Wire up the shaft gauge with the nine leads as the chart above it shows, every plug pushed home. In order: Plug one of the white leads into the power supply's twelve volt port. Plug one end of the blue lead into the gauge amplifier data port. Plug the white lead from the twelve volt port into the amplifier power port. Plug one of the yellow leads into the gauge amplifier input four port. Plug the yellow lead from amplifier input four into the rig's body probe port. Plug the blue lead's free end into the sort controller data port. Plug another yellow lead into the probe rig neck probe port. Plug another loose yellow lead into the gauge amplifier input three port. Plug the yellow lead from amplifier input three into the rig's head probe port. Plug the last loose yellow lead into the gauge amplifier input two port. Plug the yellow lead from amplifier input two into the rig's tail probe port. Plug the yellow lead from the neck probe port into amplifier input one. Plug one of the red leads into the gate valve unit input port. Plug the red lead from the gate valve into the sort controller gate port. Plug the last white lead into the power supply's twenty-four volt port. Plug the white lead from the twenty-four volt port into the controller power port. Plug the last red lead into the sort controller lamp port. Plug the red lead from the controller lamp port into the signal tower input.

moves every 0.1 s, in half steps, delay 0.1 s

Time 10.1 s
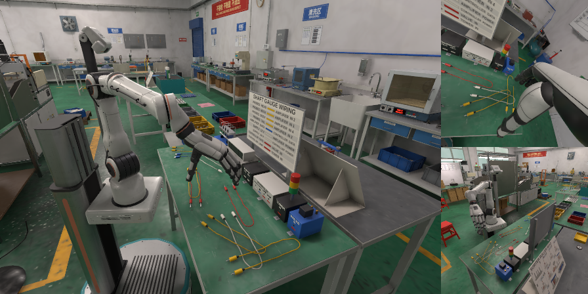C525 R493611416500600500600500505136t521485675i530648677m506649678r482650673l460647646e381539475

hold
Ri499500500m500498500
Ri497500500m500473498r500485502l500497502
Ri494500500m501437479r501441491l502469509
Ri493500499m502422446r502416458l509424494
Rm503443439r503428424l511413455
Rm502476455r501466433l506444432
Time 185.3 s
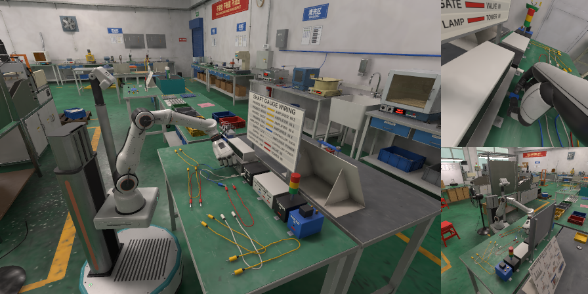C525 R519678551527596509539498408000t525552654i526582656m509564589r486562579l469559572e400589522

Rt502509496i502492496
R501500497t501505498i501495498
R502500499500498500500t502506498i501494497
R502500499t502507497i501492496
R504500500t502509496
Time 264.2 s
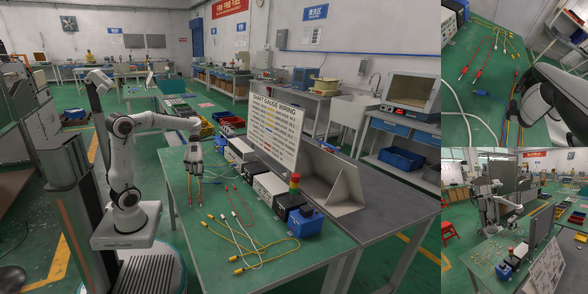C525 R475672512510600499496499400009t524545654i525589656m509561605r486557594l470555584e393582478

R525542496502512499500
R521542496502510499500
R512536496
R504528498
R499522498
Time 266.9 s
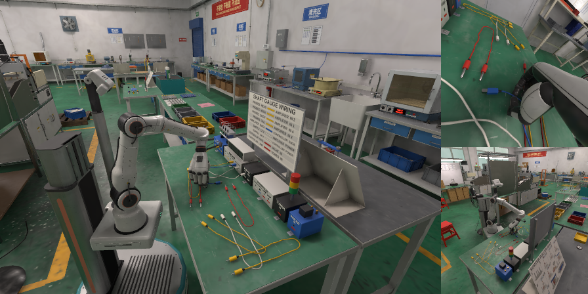C525 R480687512510599499488500401000t525554655i527577657m509561605r486557594l470555584e400584484

R498502496i501495499
Rt500503498i500497498r500500499
R499502498t501508496i502492496m500501497r500500496l500501497
Rt501513494i502488493m500500495l501500496
Rt501514494i502487493r500500496l501501496
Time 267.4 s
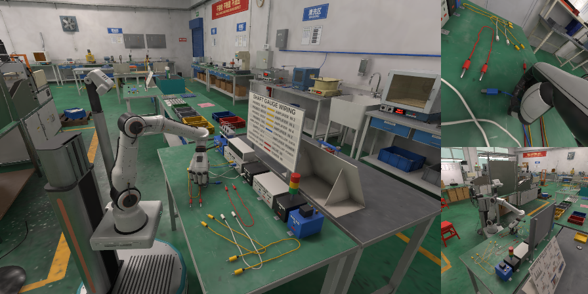C525 R480687512510600499488500401000t525556654i527574656m509562602r486557591l470556582e400584484

Rm500500495r500500496l501501496
Rt501512494m500500496r500500496
R499502498m500500496r500500496l500501497
Rm500500496r500501496l500501497
Rm500500496r500501496l500501497
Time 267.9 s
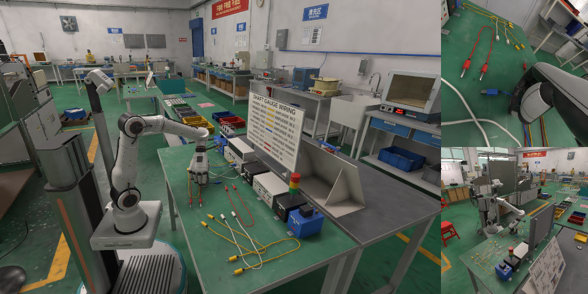C525 R480687512510600499488500401000t525557654i527573656m509562596r486557585l470557577e400584484

Rm500500496r499501496l500501497
Rm500500496r499501497l500501497
Rm500501497r499501497
Rm500501497r500502498l500501498
Rm500502498
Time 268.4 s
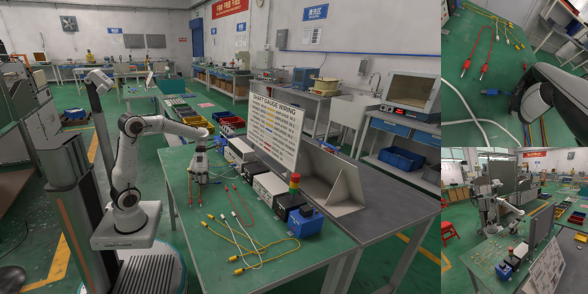C525 R480687512510600499488500401000t525557654i527573656m509563590r486559580l469559572e400584484

Rr500502499
Rr499502499
hold
R499494498
R499474503
R498450510
R492426524
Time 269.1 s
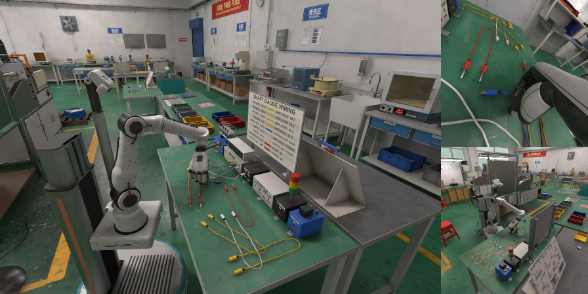C525 R480683513510599499488500401000t525557654i527573656m509564589r485561579l469560572e399584483

R487410540
R481404552499492498500
R481408556499482494500
R480408555499478494500
R481404552499476494500
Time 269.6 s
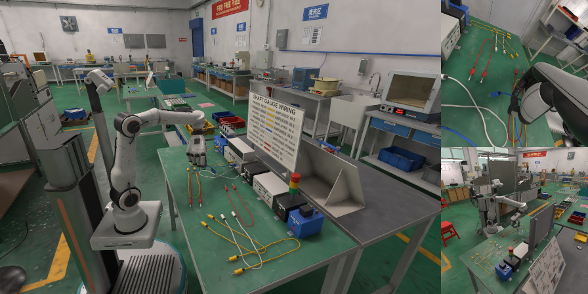C525 R476659525513599499496500400000t525557654i527573656m509564589r485561579l469560572e395583483

R487400540501476493500
R493398526501478493500
R499410507502480495500
R505426497502484495500
R505446493500490496500
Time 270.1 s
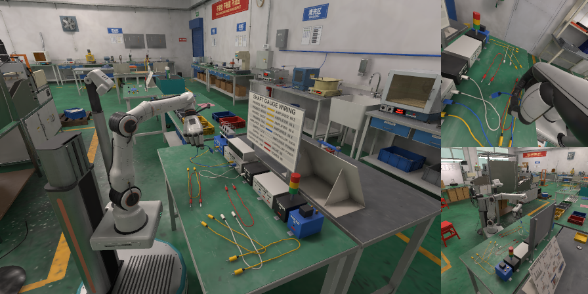C525 R474636533518598502515499401000t525557654i527573656m509564589r485561579l469560572e392583481

R504462494501492497500
R503482496
R501492497t501510495i502490495
Rt500506497i501494497
Rt500505498i501495498
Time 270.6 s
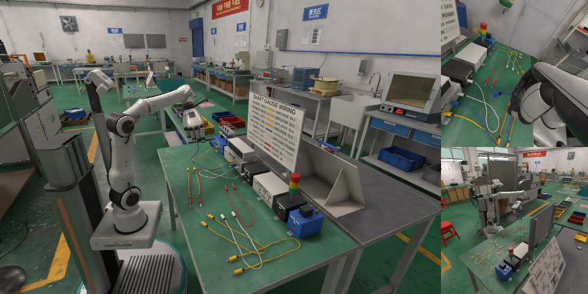C525 R476627533519598504521500402000t525557654i527573656m509564589r485561579l469560572e391582479

hold
Rt500506497
R500500496i501494497
hold
hold
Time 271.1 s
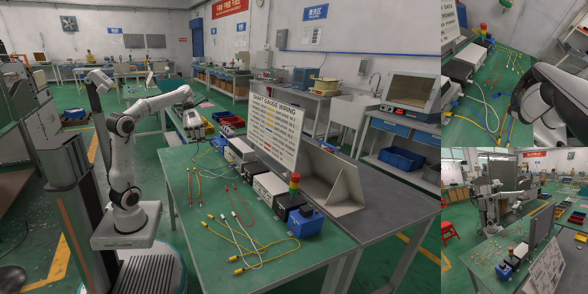C525 R476628532520598504521500402000t525556655i527573657m509564589r485561579l469560572e391582479

hold
R517498480
R536498460
R553498440
R565498429t500507496i501493496
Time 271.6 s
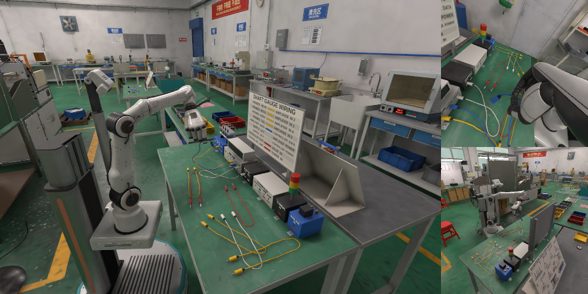C525 R481627527519598504521500402000t525556655i527573657m509564589r485561579l469560572e391582477

R571498422t500509496i501492496
R571498422t501510495i502491495
R571500422498502496500t501511494i502490494
R571502424498504496500t501512493i502488493
R571504424498506496500t501513493
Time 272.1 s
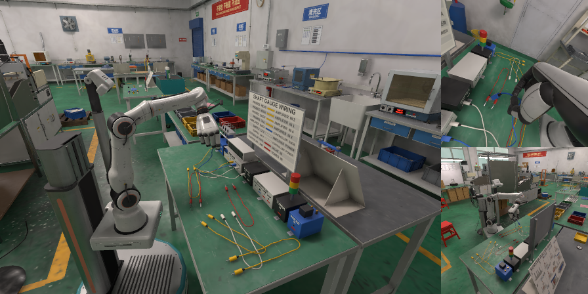C525 R500628507519598504520500402000t525556655i527573656m509564589r485561579l469560572e394582476

R572508421498510496500
R569512423500510496500
R569514423500510496500
R569518423498510496500
R571520427498510496500
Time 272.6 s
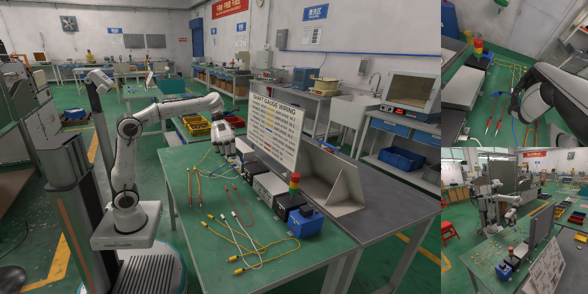C525 R519631486520598503512500401000t525557654i527573656m509564589r485561579l469560572e404584477

R573520436498510496500
R579520452498510496500
R580522495498510496500
R577520542500510496500
R566518574498510496500
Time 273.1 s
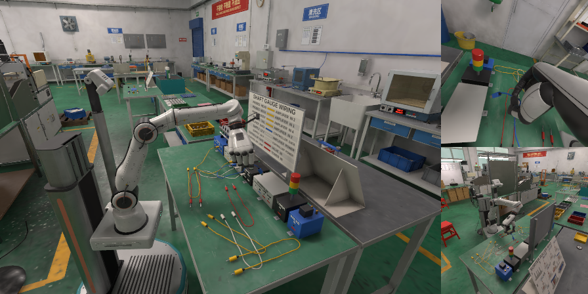C525 R540637476521598501503500400000t525557654i527573656m509564589r485561579l469560572e425593481

R554514585498508496500
R542510575500506496500
R532506560500506496500
R522506545
R516506532502502499500
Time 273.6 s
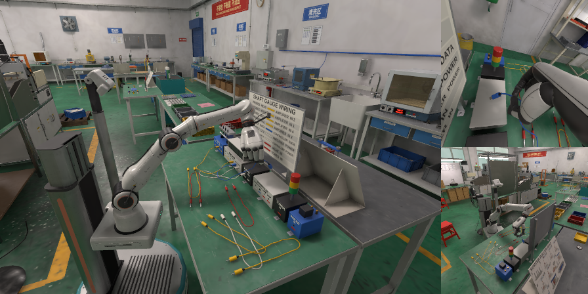C525 R553640494523597498495499400000t525557654i527573656m509564589r485561579l469560572e443610493

R508502516
R503500505t501511494i502489494
Rt501510495i502490495
Rt500506497i501494497
Ri501495497
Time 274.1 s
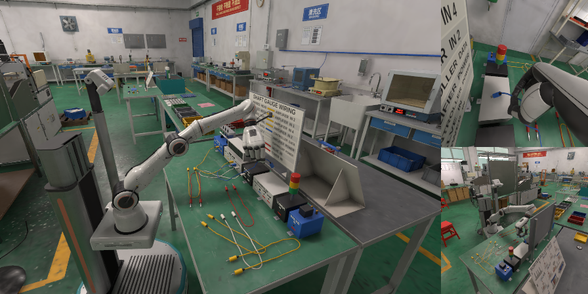C525 R555641498523597498495499400000t525556655i527573656m509564589r485561579l469560572e446614495

hold
Rt500506497
R496496497
hold
hold
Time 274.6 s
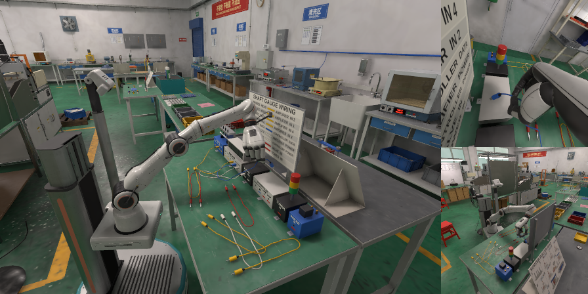C525 R555641498523597498495499400000t525556655i527574656m509564589r485561579l469560572e446613495

R499498498
hold
R497504499
R493514499
R489526501
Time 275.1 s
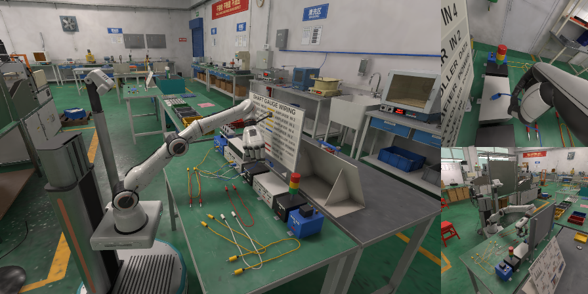C525 R555641498523597498495499400000t525556655i527574656m509564589r485561579l469560572e446613495

R485536501
R481542503500502500500t500507497i501493497
R478540505501506502500t501509496i502492496
R474538506501510502500t501510495i502491495
R470538508502510504500t501509496i502492496
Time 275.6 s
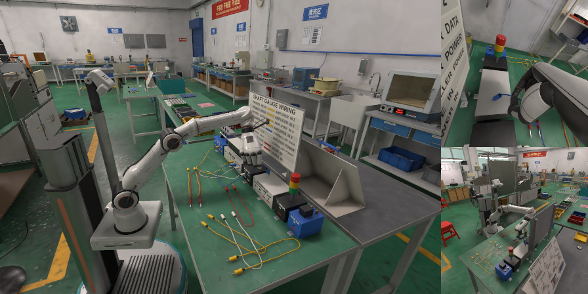C525 R551652499522597498492500400000t525556655i527573657m509564589r485561579l469560572e439606493

R472532507500508504500t500507496i501493496
R479526504499506503500t500508496i501492496
R485522501501504502500t500507496i500493496
R487516497501504502500t500506497i501494497
R492508497
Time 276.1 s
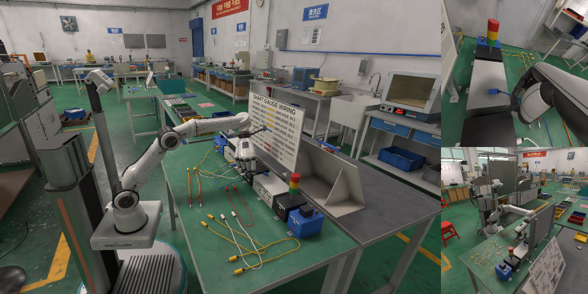C525 R545661501521598497486500401000t525556655i527573656m509564589r485561579l469560572e437604494

Ri501494497
R499498498501500502500
hold
hold
hold
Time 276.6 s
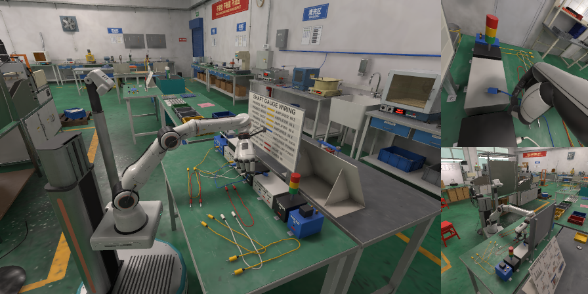C525 R545662501520598497485500401000t525556655i527573656m509564589r485561579l469560572e438605494

R496498504
R495498512
R494500519500502500500
R493500521500504500500
R493500521
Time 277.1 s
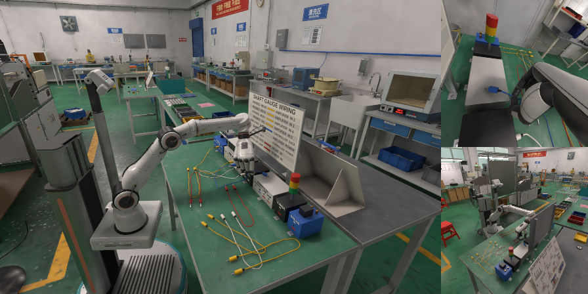C525 R544662504520598496484499401000t525556655i527573656m509564589r485561579l469560572e438606496

R495500516500502500500
R496498511
R497498508502502499500
hold
hold
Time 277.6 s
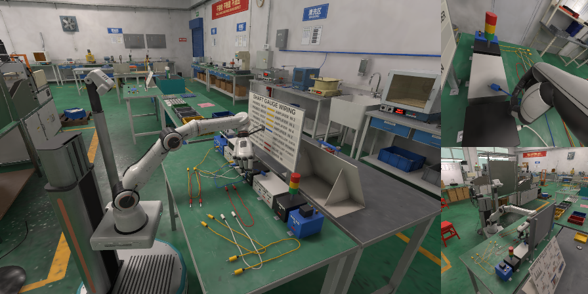C525 R543662508520598496481500402000t525556655i527573656m509564589r485561579l469560572e439608497

hold
R498502496
R497506495
R494510492501498502500
R494510492499496503500
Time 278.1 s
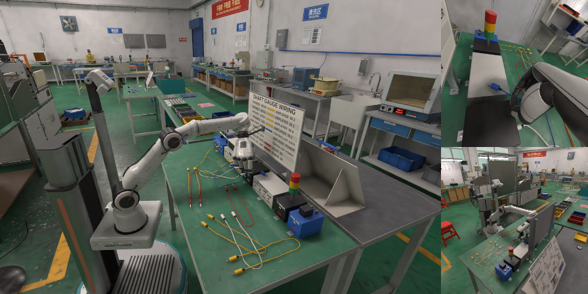C525 R543663508519598496482500402000t525556655i527573657m509564589r485561579l469560572e439607497

R496508491500496504500
R496506493
R497504495501498502500
R496502497
hold
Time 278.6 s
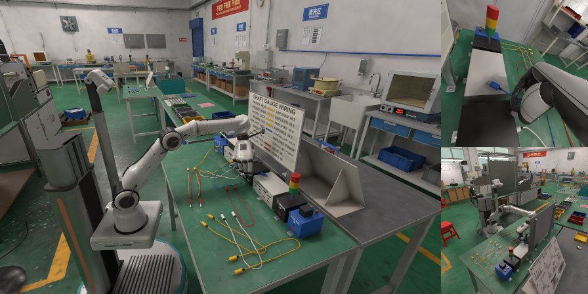C525 R542666507517599497484500401000t525556655i527573657m509564589r485561579l469560572e438606496

R498498496
hold
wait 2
Rt500506497i501495497
Rt500502498i500499498m500500503r500499502l501499502
Rt500494499i499508499m500496507r500499506l502497508
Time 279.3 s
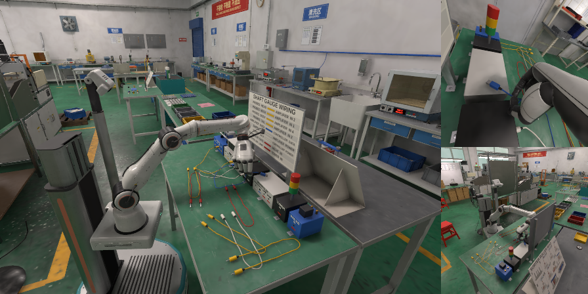C525 R542666506517599497485500401000t525556655i527574656m509564589r485561579l469560572e438606496

Rt499489500i498514500m500498516r501495510l501498508
Rt500489501i498514501r500497511l501497510
Ri499509501
Rt500498500i500502500r500501504
Rr500501502
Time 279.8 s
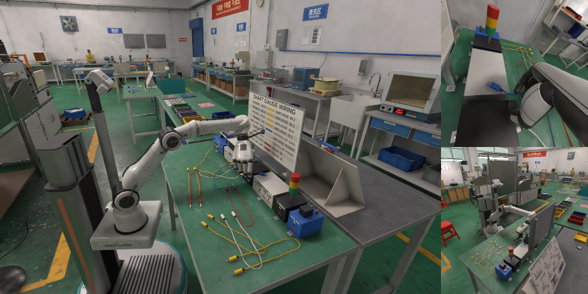C525 R542666506517599497485500401010t524545655i525590657m509562605r486557592l470555584e438606496

R497496499r500500501
R497486499
R499476498
R504466496499498498500
R511460495500498496500
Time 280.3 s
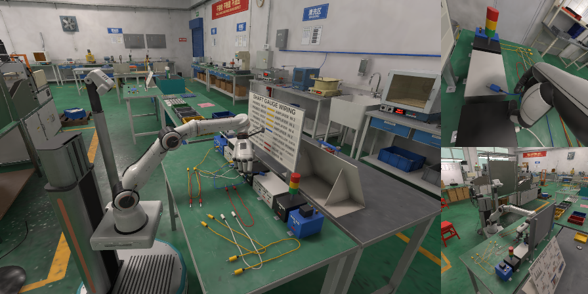C525 R542663506517599497485500401009t524545654i525589657m509562605r486557594l470555584e438606496

R522470491500498491500
R534486487498496487500
R534494487498496487500
R527496491499498489500
R521498494
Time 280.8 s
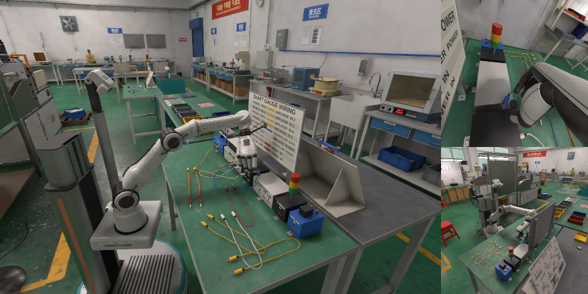C525 R550657504525597496487500401009t524545654i525589657m509562605r486557594l470555584e440607496

R513500496500498496500
R506498495
hold
hold
hold
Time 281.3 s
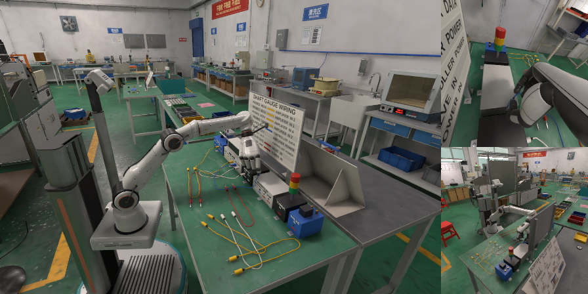C525 R553657503528596496488500401009t524545654i525589657m509562605r486557594l470555584e440608496

R498496496499486498500
R497494495499472498500
R496492491500460500500
R496494488502450499500
R496492488502444499500
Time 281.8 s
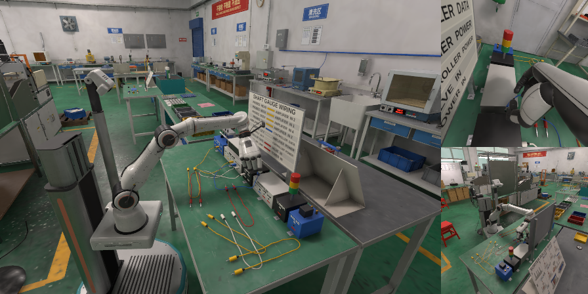C525 R553657503528596502512499401009t524545654i525589657m509562605r486557594l470555584e430597489

R495490489502444499500
R496492488501444497500
R498492487501444497500
R497492490502444499500
R497492490502444499500
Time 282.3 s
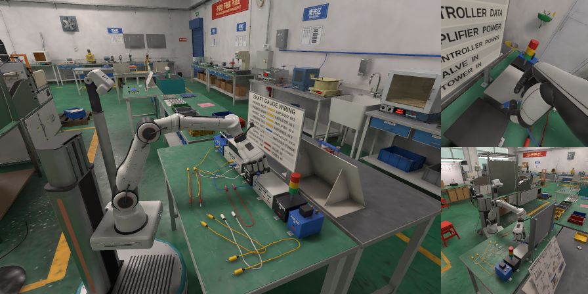C525 R553656501523596515556500417009t524545654i525589657m509562605r486557594l470555584e417589481

R498492487502442499500
R498492487502444499500
R499492489503454496500
R498492492503464496500
R499492494502472499500
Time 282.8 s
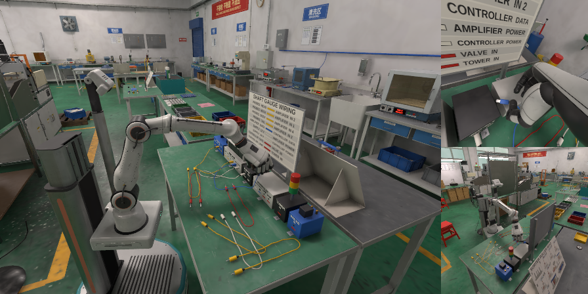C525 R552655500511596526591501458009t524545654i525589657m509562605r486557594l470555584e411586473

R500494496502480499500
hold
R498498496
hold
hold
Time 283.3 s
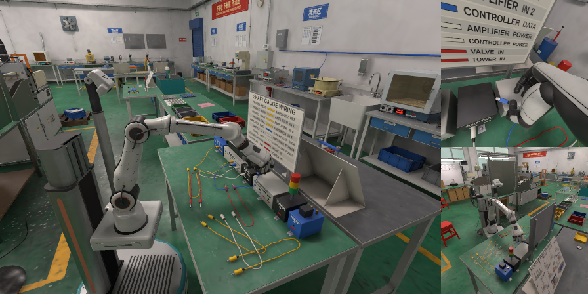C525 R552654499508596528595501469009t524545654i525589657m509562605r486557594l470555584e411586472

R496506496492500502500
R494516492485502505500
R494528492477504507500
R494534492475504508500
R495532494483504506500
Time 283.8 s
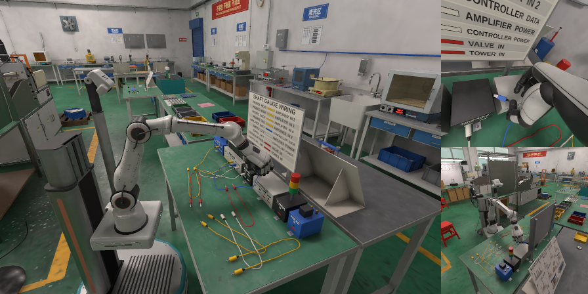C525 R551659497505599515594500467009t524545654i525589657m509562605r486557594l470555584e414587475

R497526495492502502500
R496520497
R497516499
R499508498
R499504498
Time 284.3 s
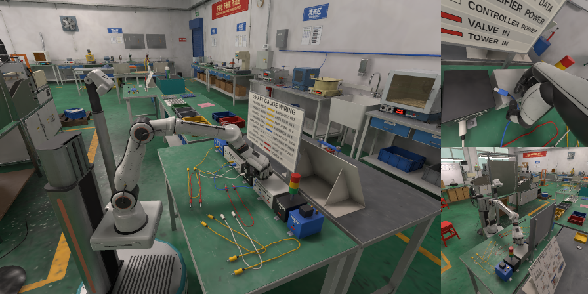C525 R551666496503600509594500466009t524545654i525589657m509562605r486557594l470555584e415588475

hold
hold
Rt500502500i500497500
Rt500504500i500495500
Rt500504500
Rt500504500i500495500
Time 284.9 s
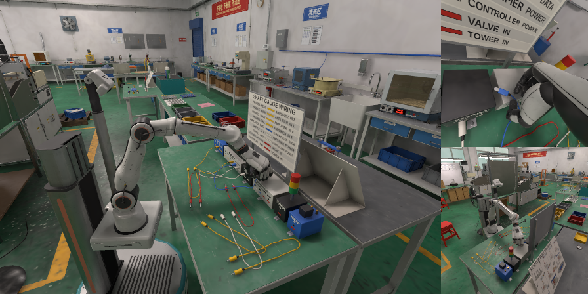C525 R551666496503600509594500466006t524546654i525586656m509562605r486557594l470555584e415588475

Ri500495500
Rt500503500
Rt500503500i500501500
Rt500503500
Rt500504500
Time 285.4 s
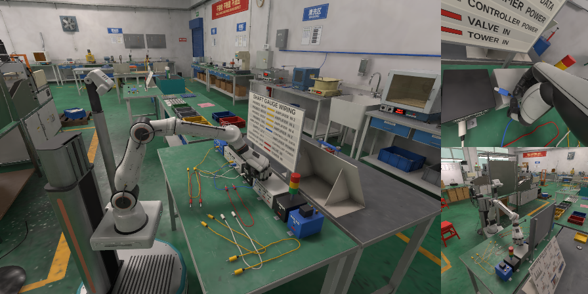C525 R551666496503600509594500466000t524552654i526582656m509562605r486557594l470555584e415588475

Rt500504500
Rt500504500
Rt500504500
Rt500503500
Rt500503500
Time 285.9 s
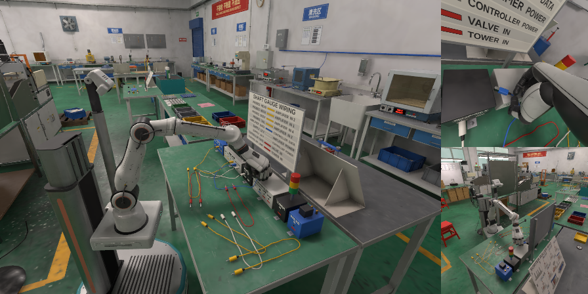C525 R551666496503600509594500466000t524558654i526583656m509562605r486557594l470555584e415588475

Rt500503500
Rt500503500
Rt500503500
Rt500499500
Rt501503498i501495498m500500498r500500498l500501499
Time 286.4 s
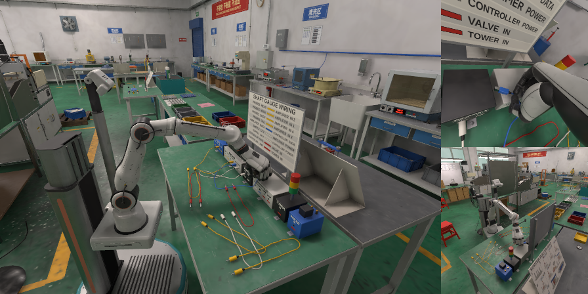C525 R551666496503600509594500466000t524561654i526583656m509562605r486557594l470555584e415588475

Rt501508495i501491496m500499495r500500496l501500496
Rt502511493i502488494r500500496l501501496
R497498499t502510494m500500495r500500496l501501496
Rm500500495r500500496l501501496
Rr500501496
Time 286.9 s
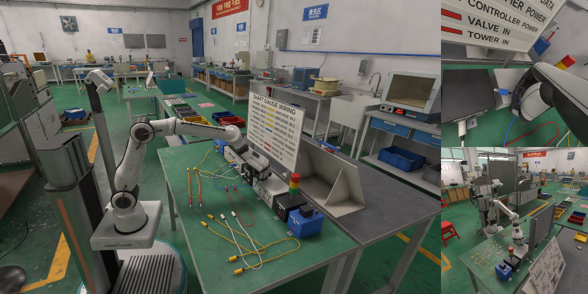C525 R551666496503600509594500466000t525563653i526580655m509562599r486557589l470556580e415588475

Rm500500496r500501496l500501497
Rm500500496r500501496l500501497
Rm500500496r500501496l500501497
R499494498m500500496r500501496l500501497
R498480496m500501497
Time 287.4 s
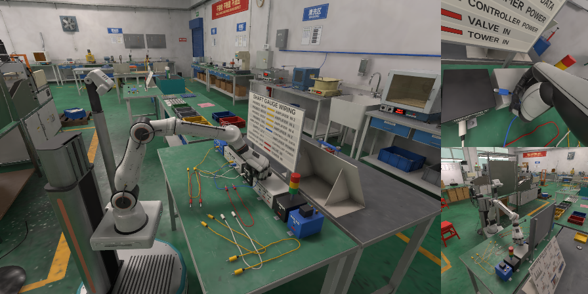C525 R551666496503600509594500466000t525563653i526580655m510562592r486558582l470558575e415588475

R497466495500504500500r499502498l500501498
R498458492504520498500m500502498
R500460491507540496500r499502499l500501499
R503464487509548496500r500502499
R504470487507550496500
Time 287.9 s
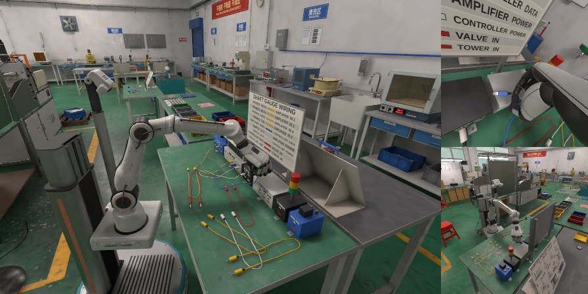C525 R551657494507599512585500448000t525563653i526580655m510564589r486560580l469559572e415587476

R507474483506552495500
R510480479504552494500
R511482477504552494500
R511486477504550494500
R512486476504550494500
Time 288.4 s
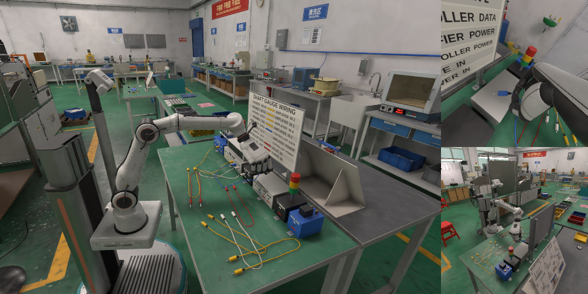C525 R554651489520597512551500414000t525563653i526580655m510564589r486561579l469560572e422591480

R515488477503550492500
R515494477501552493500
R515498477501552493500
R518504478500552491500t502510495
R520506477498550492500
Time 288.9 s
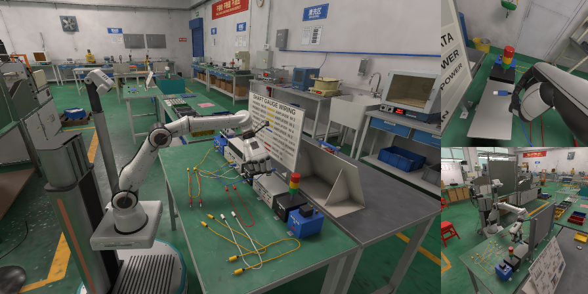C525 R559649482531595502505500400000t525563653i526580655m510564589r486561579l469560572e436600485

R517506480497544495500
R513506485497534495500
R508504489498524496500
R506504490499518498500
hold
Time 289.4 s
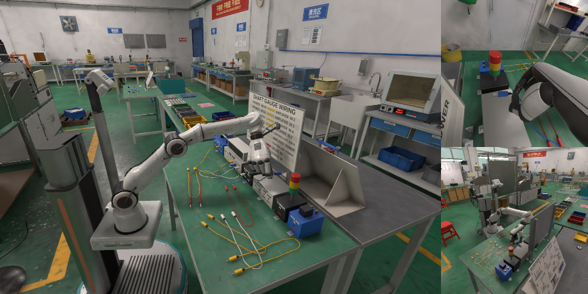C525 R563650478535593490472500404000t525563653i526580655m510564589r486561579l469560572e449614489

hold
R499496498499500498500
R499498498
hold
hold
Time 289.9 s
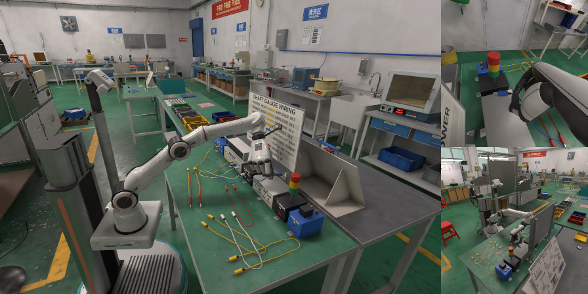C525 R564651477535593488470499405000t525563653i526580655m510564589r486561579l469560572e450615489

hold
R496510497500502500500
R496524497500504500500
R498538496500506500500
R499546498500508500500
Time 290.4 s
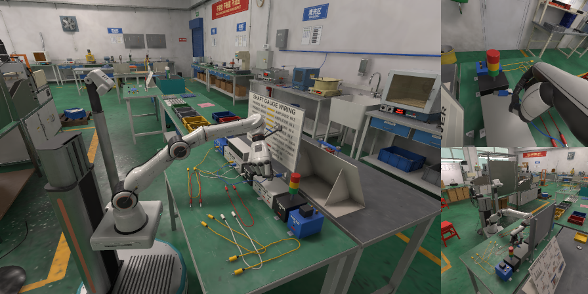C525 R564655477535593487468499405000t525563653i526580655m510564589r486561579l469560572e450615489

R498542496500508500500
R498532496500506500500
R498522496
R497518499
R497510499
